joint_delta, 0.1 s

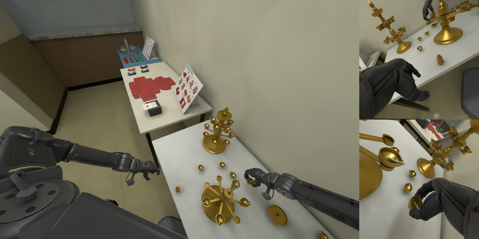R joints 64 59 -112 95 50 -16 22, 449 -266 824, -4 -7 -100, 76 64 -8, 30, tips 13 16 105, 20 58 106, 6 58 105, -8 34 49, -18 33 44. L joints 55 72 -116 112 26 -6 43, 305 235 828, -15 -16 -98, -73 68 0, 25, tips 13 -13 105, 13 -66 105, 5 -37 62, -9 -34 55, -18 -33 49. Torso joints 840. Base. Camera 129 25 1512, 66 22 -72, 32 -95 0

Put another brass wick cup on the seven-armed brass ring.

R671517394610684411304485t501513498i499494499m500493498r500501498l500501499 L499500501501500499500501t500500500m500500500r500500500l501500499 B500500500
